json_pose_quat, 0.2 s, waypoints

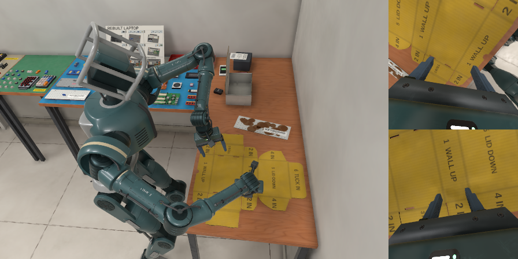R 545 -64 38, 1 46 -89, 100 0 1, 56. L 387 71 117, 25 3 -97, -95 -21 -25, 90. Base. Camera 506 -780 1099, -16 70 -70, 99 15 -8
{"right": {"position": [0.545, -0.064, 0.038], "rotation": [0.164, -0.687, -0.686, -0.174], "gripper": 0.056}, "left": {"position": [0.387, 0.071, 0.117], "rotation": [0.090, -0.772, 0.623, -0.088], "gripper": 0.090}, "base": [0.000, 0.000, 0.000]}

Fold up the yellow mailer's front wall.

{"right": {"position": [0.545, -0.064, 0.035], "rotation": [0.163, -0.686, -0.687, -0.175]}, "left": {"position": [0.391, 0.028, 0.097], "rotation": [0.096, -0.719, 0.681, -0.098]}}
